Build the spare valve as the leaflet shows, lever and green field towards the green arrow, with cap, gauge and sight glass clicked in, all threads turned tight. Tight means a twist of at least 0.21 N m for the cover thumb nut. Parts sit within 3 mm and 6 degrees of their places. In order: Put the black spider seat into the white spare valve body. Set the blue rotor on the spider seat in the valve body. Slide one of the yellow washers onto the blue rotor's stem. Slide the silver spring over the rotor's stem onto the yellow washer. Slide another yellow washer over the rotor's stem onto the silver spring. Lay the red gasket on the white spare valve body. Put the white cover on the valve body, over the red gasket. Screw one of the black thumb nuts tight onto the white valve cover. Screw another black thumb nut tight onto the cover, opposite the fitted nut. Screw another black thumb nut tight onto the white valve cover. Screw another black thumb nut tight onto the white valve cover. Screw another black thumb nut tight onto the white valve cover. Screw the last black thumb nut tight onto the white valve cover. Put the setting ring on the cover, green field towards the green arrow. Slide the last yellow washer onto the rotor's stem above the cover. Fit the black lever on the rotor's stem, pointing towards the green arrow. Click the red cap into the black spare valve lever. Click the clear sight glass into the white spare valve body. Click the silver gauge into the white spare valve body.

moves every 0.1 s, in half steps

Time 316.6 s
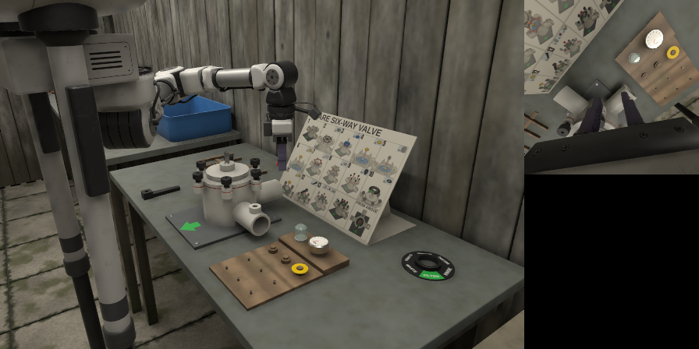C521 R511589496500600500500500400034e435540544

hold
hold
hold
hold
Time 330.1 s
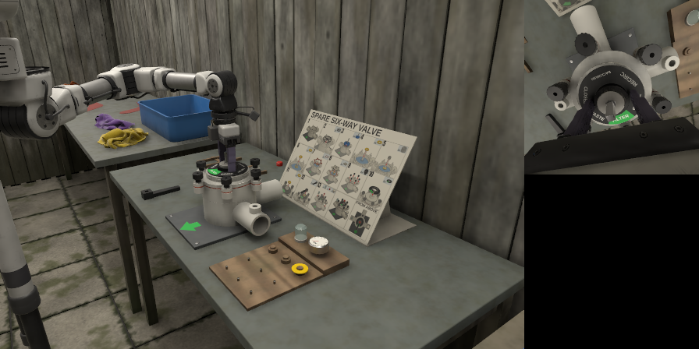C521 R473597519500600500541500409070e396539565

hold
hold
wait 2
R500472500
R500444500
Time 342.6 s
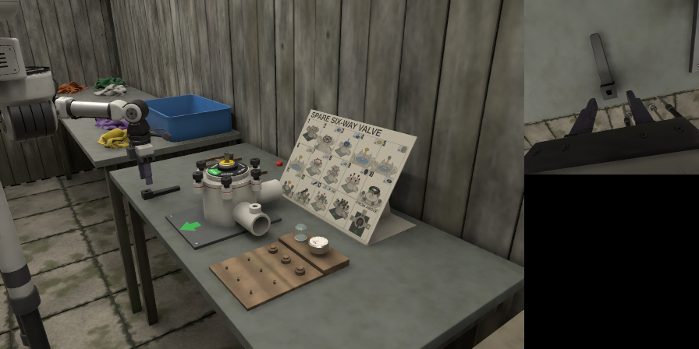C521 R401621557501600500554499416052e310556555

R495518504
hold
hold
hold
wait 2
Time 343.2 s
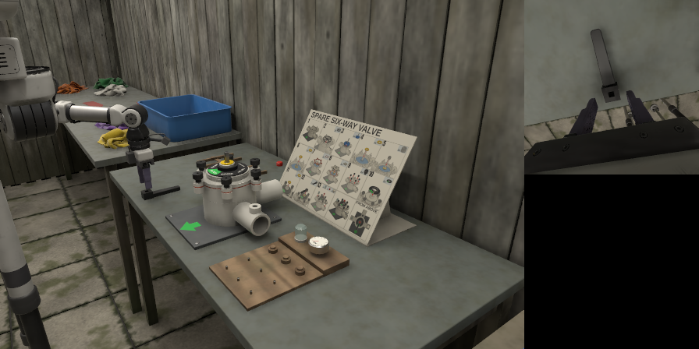C521 R400625558501600501554500416052e310557554

R500516500
R500534500499500502500
R500544500
R500540500
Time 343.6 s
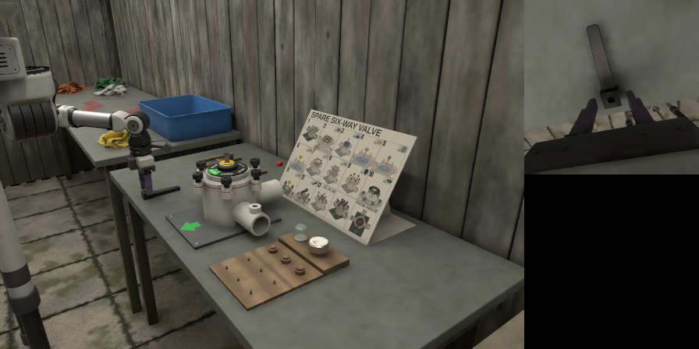C521 R400630558499600500554500416052e311559555

R499530502500498500500
R498518501
hold
R500502500
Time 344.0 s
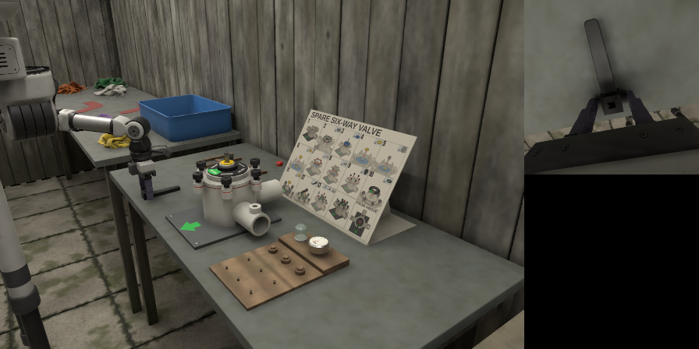C521 R400635558499600500554500416052e311561555

hold
R500500500500500500468
hold
hold
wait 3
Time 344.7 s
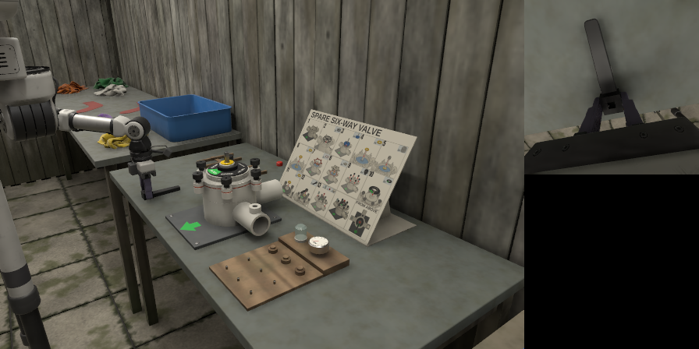C521 R400635558499600500554500416033e311561555

hold
hold
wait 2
R509470495500494500500e503498503
R519440488500480500500
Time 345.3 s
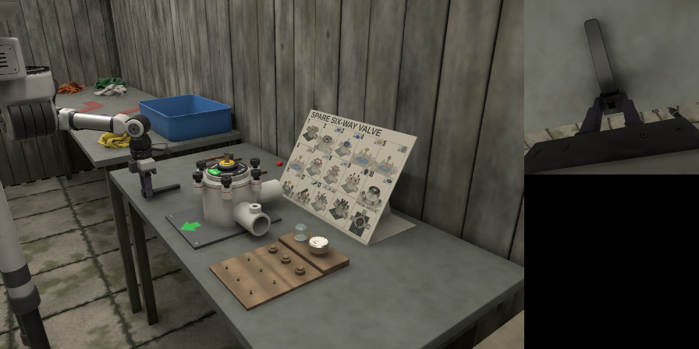C521 R401631557500600500557500418031e311561555

R539422476500450500500
R556422464500420500500
R568422456500404500500e571498541
R572424455500402500500e580496543
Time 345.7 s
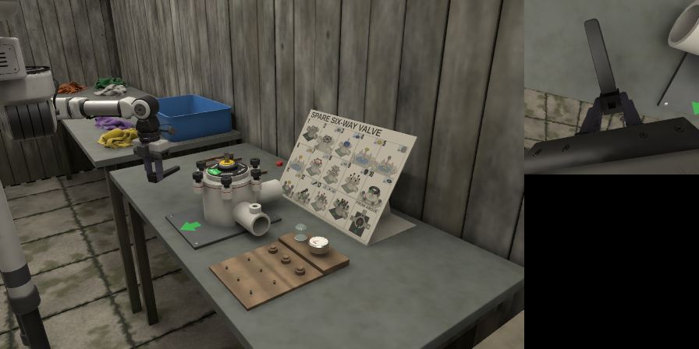C521 R412615550500600500592500460031e321559561

R572426455500402500500e590486542
R572426455500402500500e593478539
R570424456500402500500e596454534
R570424456500402500500e592420529
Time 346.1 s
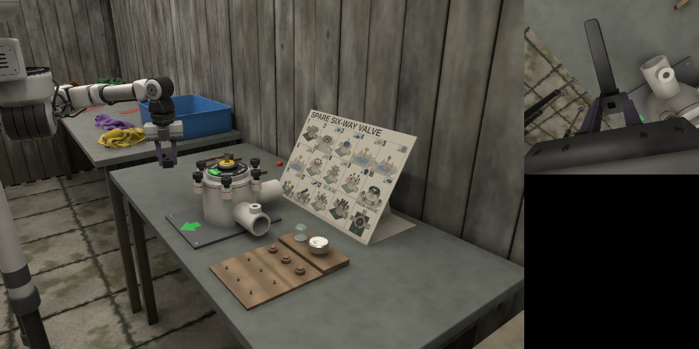C521 R427600541499600500596501527031e340553569

R572426455500402500500
R572426455501400498500
R574436453499398498500
R577442452500394500500
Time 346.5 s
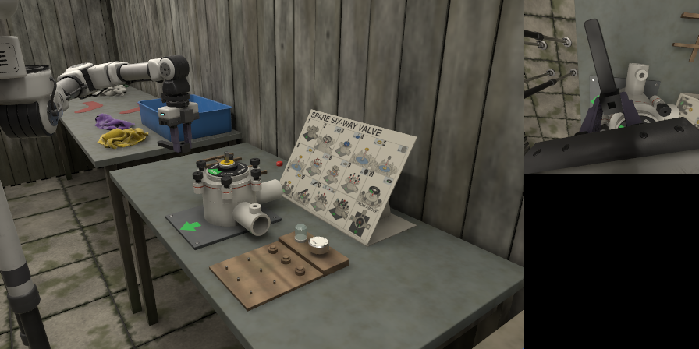C521 R442585532500600500556500583031e359538572

R581452449500390500500
R583460448502386499500
R581466449500384500500
R577472452499388498500e586460472
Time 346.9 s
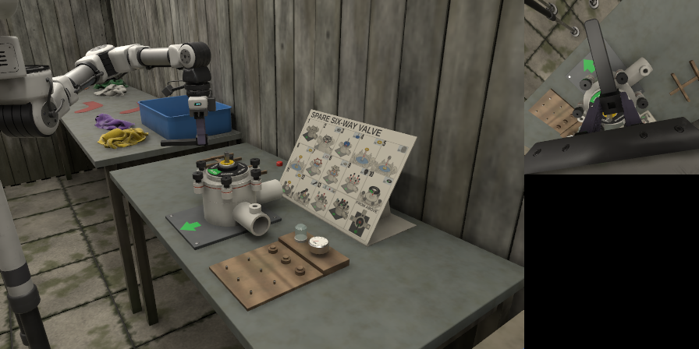C521 R458577521499600500479500598031e379525568

R564496462499412498500e568484477
R546520472500440500500e552500484
R523524487500470500500e527506494
R507518496
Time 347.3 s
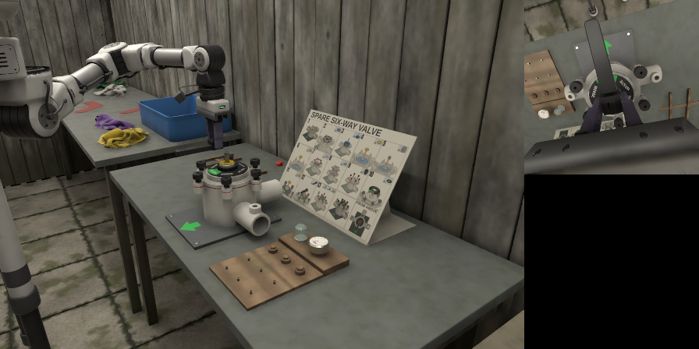C521 R466580516500600500445500584031e390524565

hold
hold
hold
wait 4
R511502503
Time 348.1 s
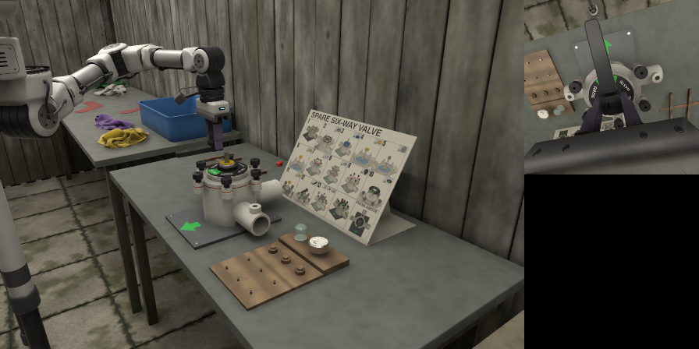C521 R466581516500600500446500584031e390524565

R523502508
R528504510
R526502511500498500500
R521502508
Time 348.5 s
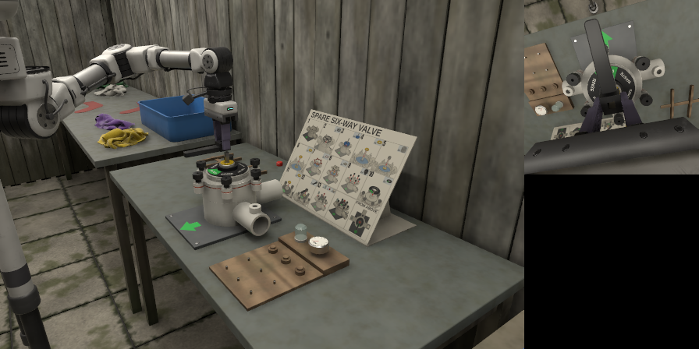C521 R471581518500600500445500584031e394525564

R516502506
R509504502
R502508501
R500512500
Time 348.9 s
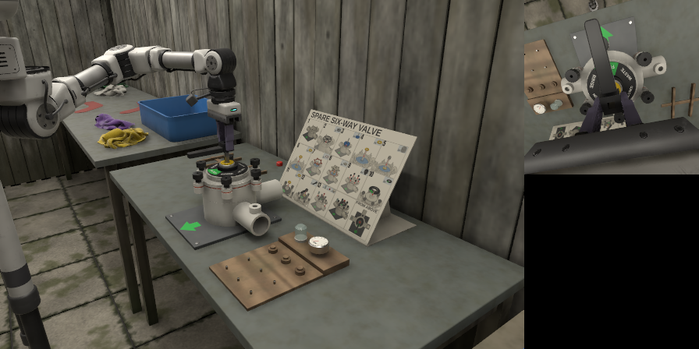C521 R473583519500600500445500584031e395525564

R498518501
R500526500
R500532500
R500530500
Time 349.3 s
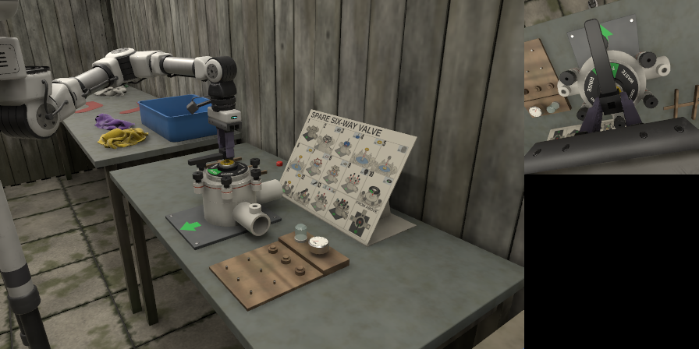C521 R473587519500600500445500583031e395528564

R500524500
R499514498
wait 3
R500500500500500500513
hold
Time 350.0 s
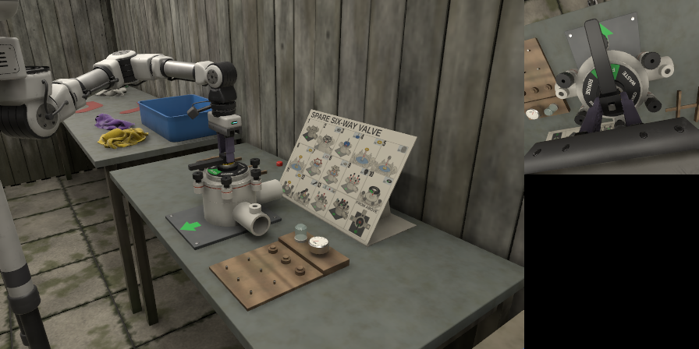C521 R473591519500600500445500584031e395529564

hold
hold
hold
hold
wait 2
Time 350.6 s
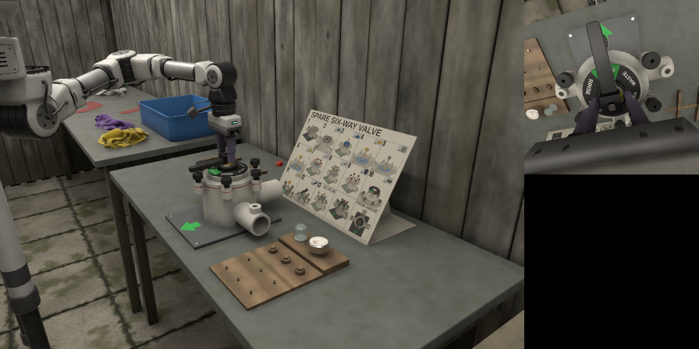C521 R473591519500600500445500584044e395529564

R500480500
R500460500
R500448500
R500452500
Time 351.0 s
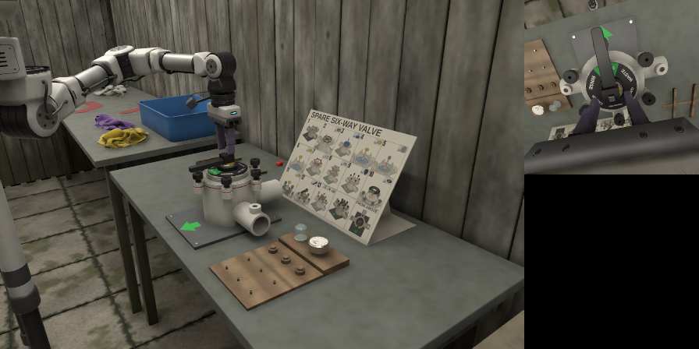C521 R473583519500600500445500584044e395526564

R500468500
hold
hold
hold
B503501500
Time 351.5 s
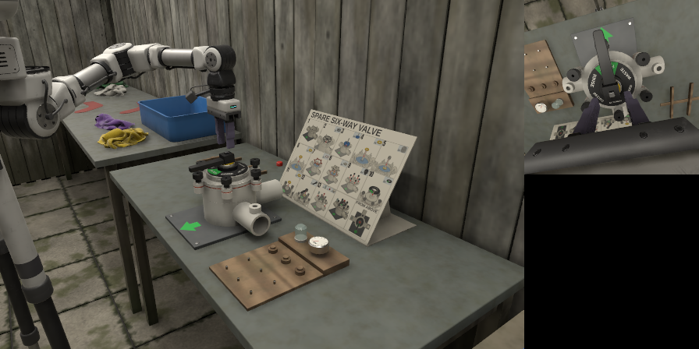C521 R473580519500600500445500583044e395524563

B512506500
B525514500
B537521500
B547527500
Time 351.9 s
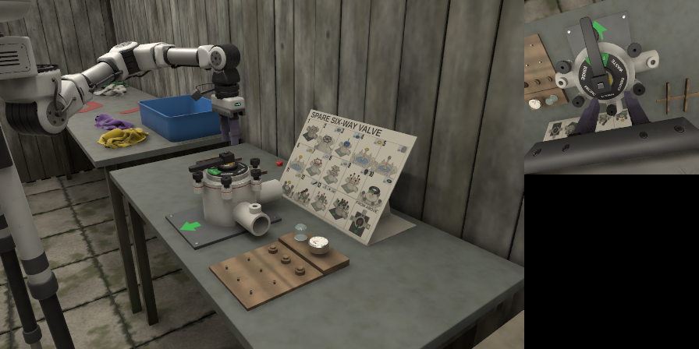C521 R477580528500600500445500583044e398524572

B553530500
B556531500
B554530500
B549528500
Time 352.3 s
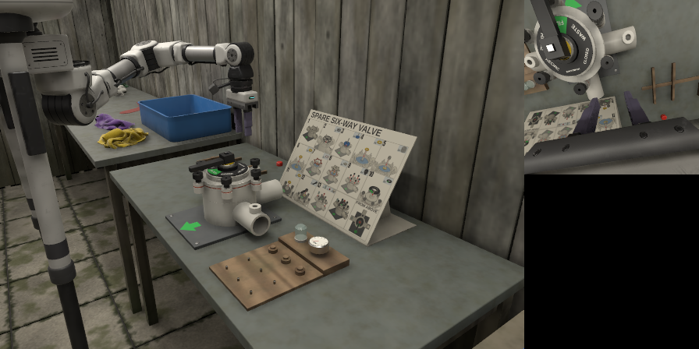C521 R485580552500600500445500583044e407524596

B540523500
B529516500
B516509500
hold
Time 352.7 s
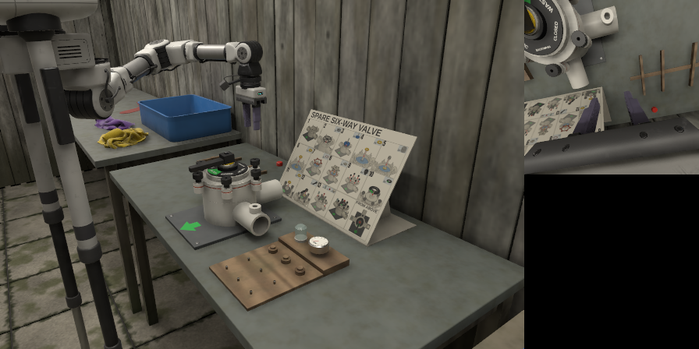C521 R491581566500600500445500583044e412524610

hold
hold
hold
hold
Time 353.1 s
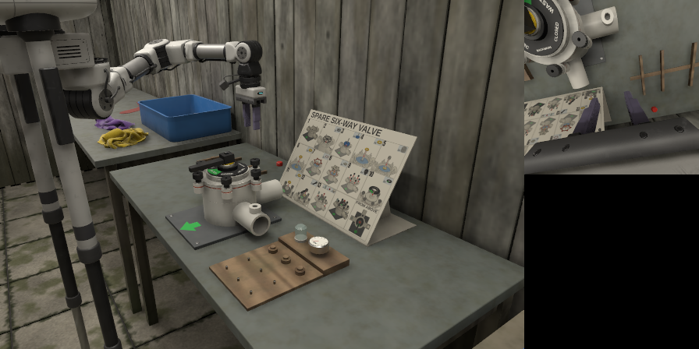C521 R490580565500600500445500583044e412524610

hold
hold
hold
R510520526501512498500
R520538552501526498500
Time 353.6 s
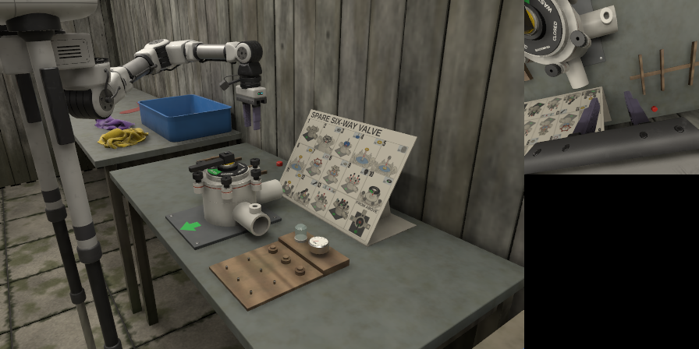C521 R490580566500600500445500584044e412525611

R525552570501532498500
R528552571501534496500
R528552571503534495500
R527550569503532495500
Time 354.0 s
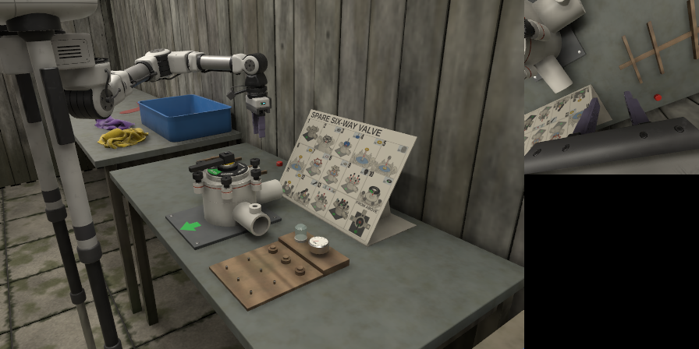C521 R496591580503600500466501594044e410533613

R525552570503532495500
R525550570500532494500
R525552568500534494500
R526550567500534494500
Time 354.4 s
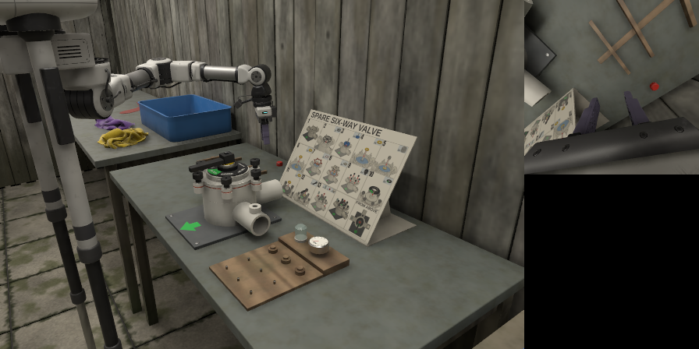C521 R501602595506600500491501600044e409540614

R526550567501532496500
R526550567501532496500
R526550567501532496500
R526552567500534494500
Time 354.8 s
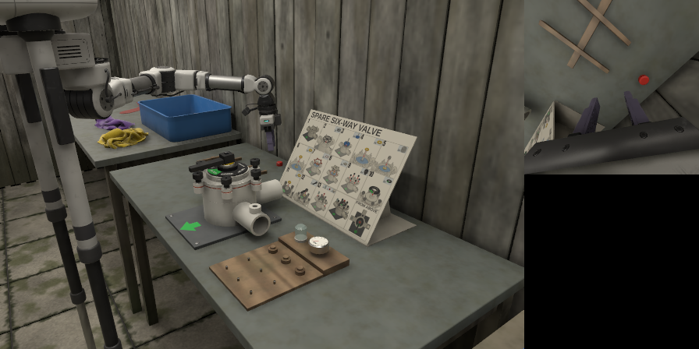C521 R507613609509600498514501599044e412547613

R527550569500534494500
R527552569500532494500
R526550567499532496500
R522546560499530496500
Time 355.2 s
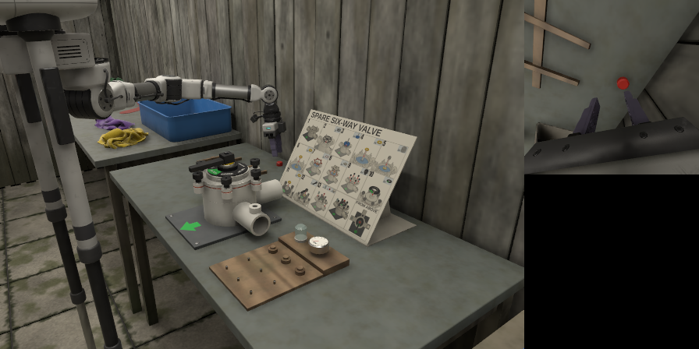C521 R512624623511599495537501593044e417554611

R515528537501520496500
R507510515501508498500
hold
hold
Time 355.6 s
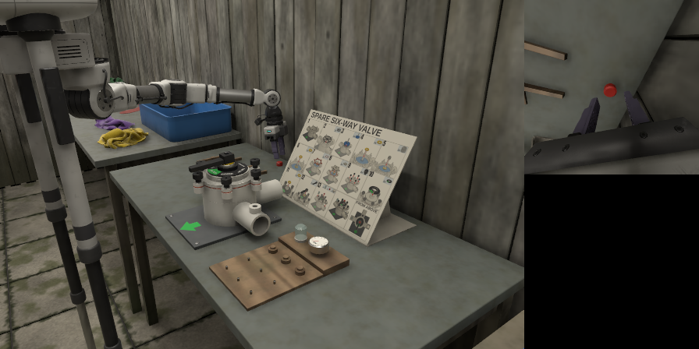C521 R514627628512599494545500589044e420557609

hold
hold
hold
R499524498
R499546496
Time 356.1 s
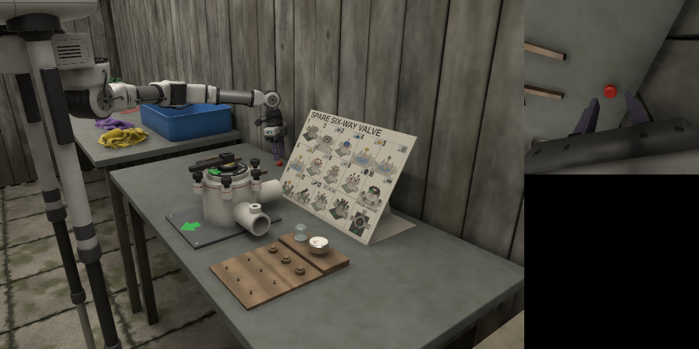C521 R514628628512599494545500589044e420557609

R499544496
R500524500
hold
R500502500
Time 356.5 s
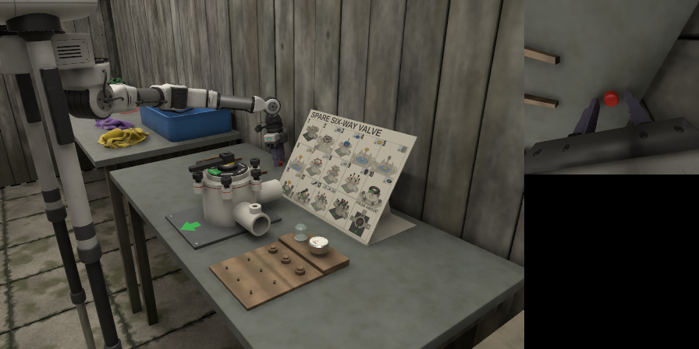C521 R514635628512599494545500589044e421561608

hold
R500500500500500500470
hold
hold
hold
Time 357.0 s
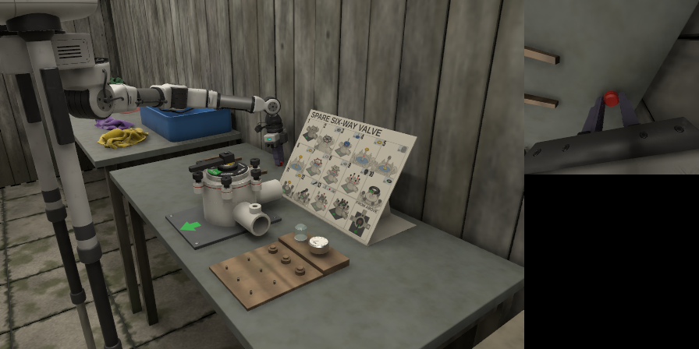C521 R514635628512599494545500589026e421561608

hold
hold
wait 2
R495470491
R491442476
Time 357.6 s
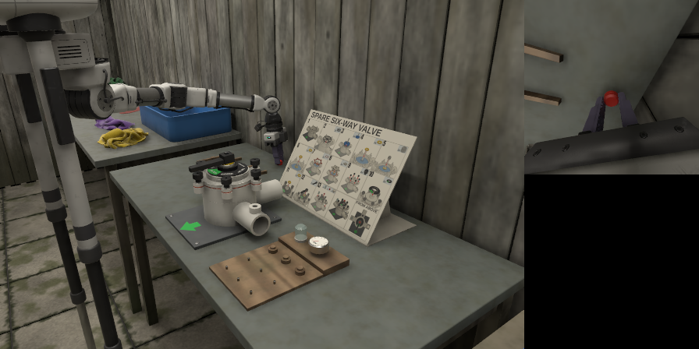C521 R513631627512599494545500589024e420560609

R479428450
R467438424
R460444410
R459448404
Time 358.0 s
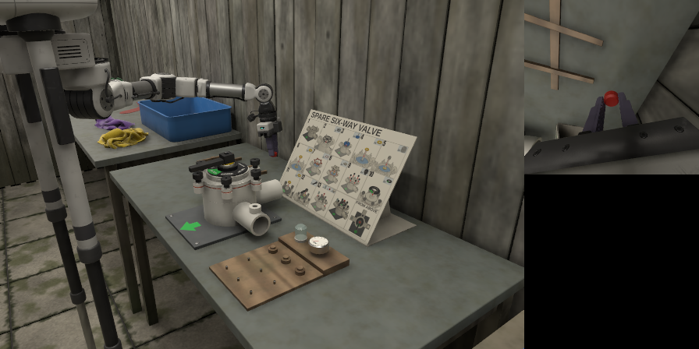C521 R507618611513599494545499589024e411552614

R458448402
R458448402e468474512
R458448402e477478507
R460450401
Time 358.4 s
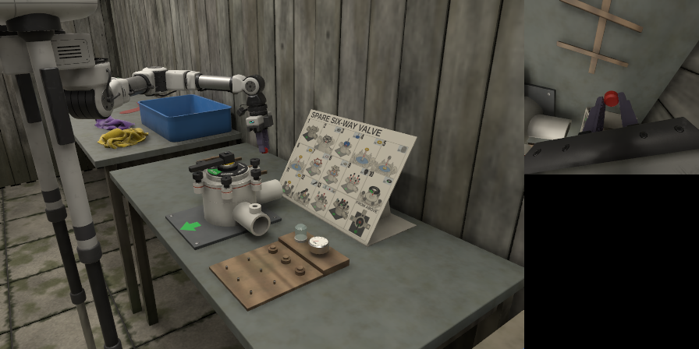C521 R498608592513599494545499589024e404546616

R460448403
R459450404
R459448404
R459448404
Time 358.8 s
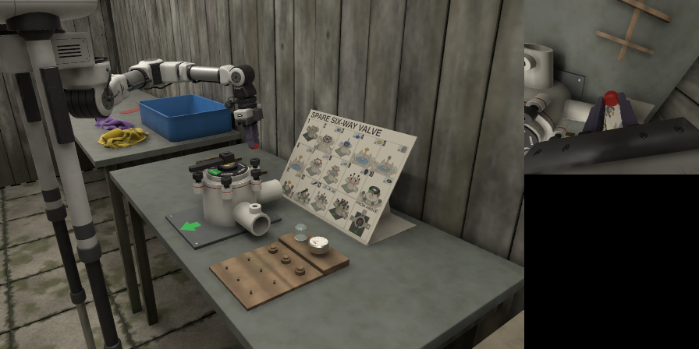C521 R490597572513599494545500590024e402540616

R460448401
R460448403
R460450403
R459450404
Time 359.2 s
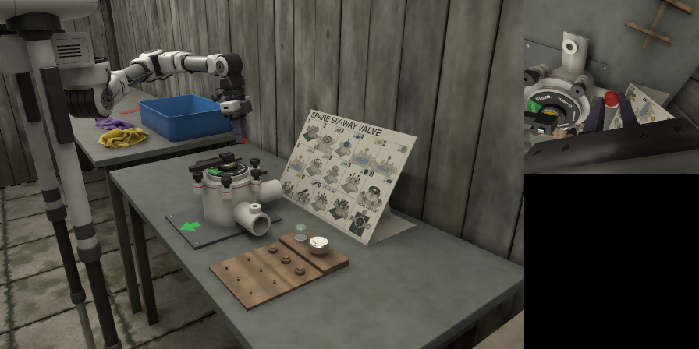C521 R483588555513599494544500590024e405532615

R459450404
R460450403
R460454401
R459464404
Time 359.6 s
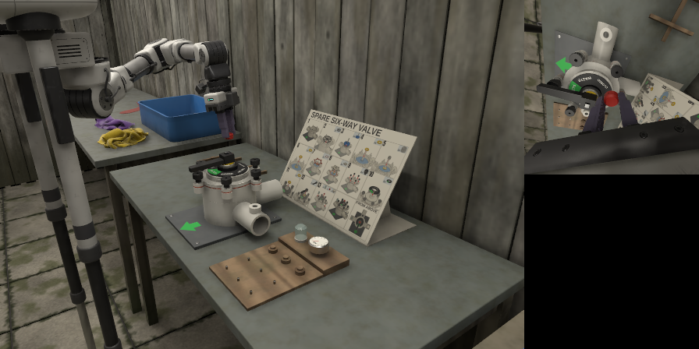C521 R473577532513599494544500590024e412524610

R466494421
R476524442
R488532468
R495520489
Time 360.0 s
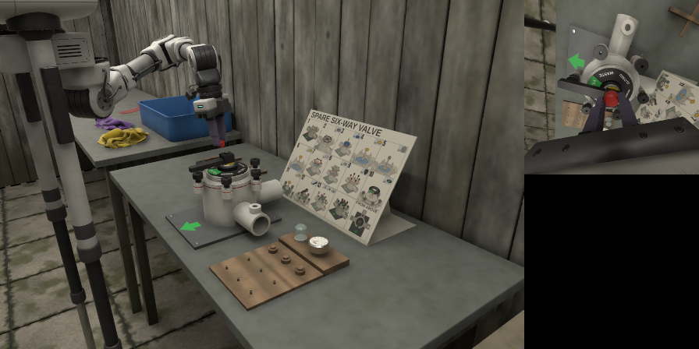C521 R469580522513599494544500590024e420521606

R499508498
hold
hold
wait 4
R514500492
